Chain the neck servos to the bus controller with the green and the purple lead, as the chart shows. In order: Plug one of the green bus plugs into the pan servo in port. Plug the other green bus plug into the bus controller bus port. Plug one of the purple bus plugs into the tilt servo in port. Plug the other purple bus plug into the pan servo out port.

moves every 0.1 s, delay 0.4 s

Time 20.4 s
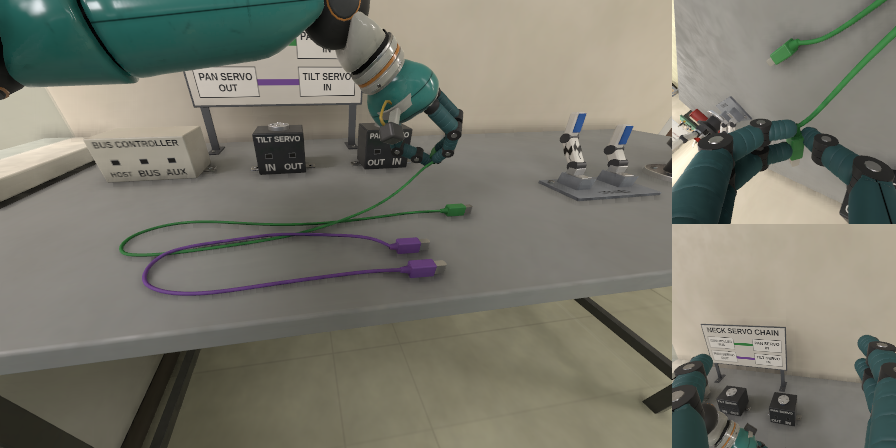C533 R554431322465506594594498535126t500425646i512574647m488574647e602496256 L539530343571568520434554552005t500523647i512502637m488500639e429496304 E514533

L498500514491489487500
L497501514492489487500
L497502514492490487500
L498505515492491488500
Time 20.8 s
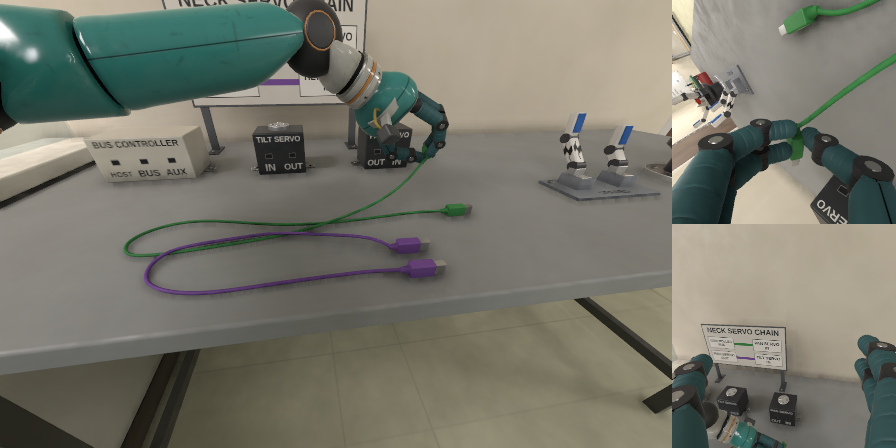C533 R554431322465506594594498535126t500425646i512574647m488574647e602496256 L538529350580556523440573533005t500523647i512502637m488500639e426502301 E514533

L498508516492491489500
L497513516494492491500
L498515515495494493500
L498515512497496495500
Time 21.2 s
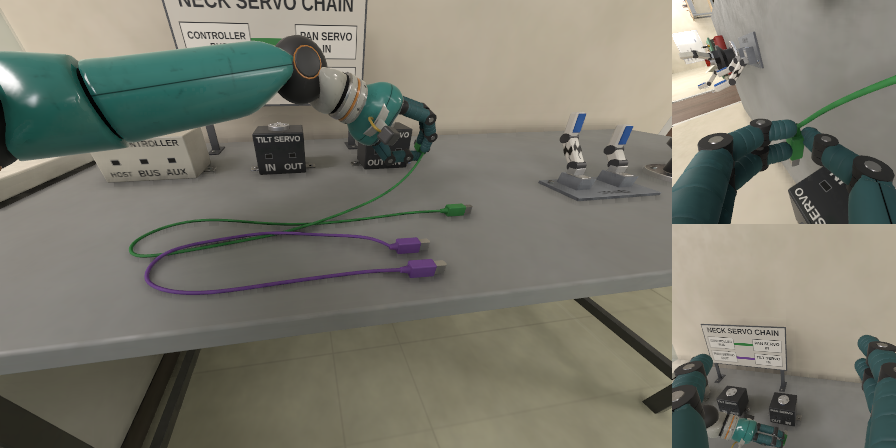C533 R554431322465506594594498535126t500425646i512574647m488574647e602496256 L537530356585543529452587513005t500523647i512502637m488500639e425509298 E514533

L499510508498497497500
L499505504
hold
hold
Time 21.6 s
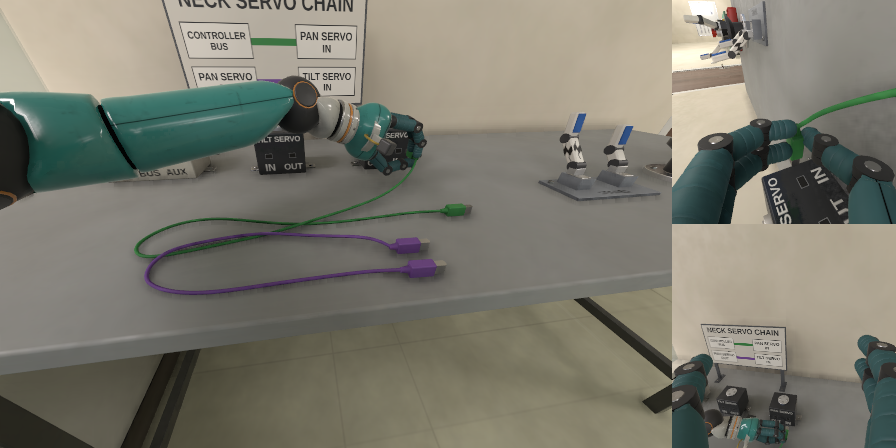C533 R554431322465506594594498535126t500425646i512574647m488574647e602496256 L536535363587535534462593500005t500523647i512502637m488500639e428514295 E514533

L499500503500500499500
L497500507500500498500
L496501511500499497500
L495501513501499497500
